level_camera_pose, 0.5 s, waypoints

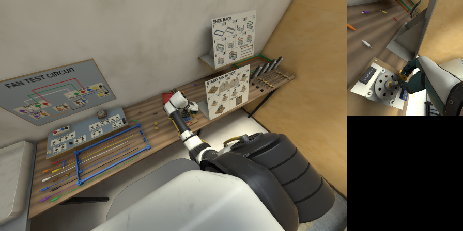R 114 659 486, -1 100 -1, 90 1 43, 14, tips 15 32 124, 24 62 125, 6 62 124, -10 40 65, -21 39 59. Base. Head -29 55. Camera 1553, 0 82 57, 100 0 0
R528665371499600499590501543014t500500500i500500500m500500500r500500500l500500500 B500500500 E500500

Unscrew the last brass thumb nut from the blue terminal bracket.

R529665371500600499495501600000t503529488i498486495m500487494r500500494l501500495
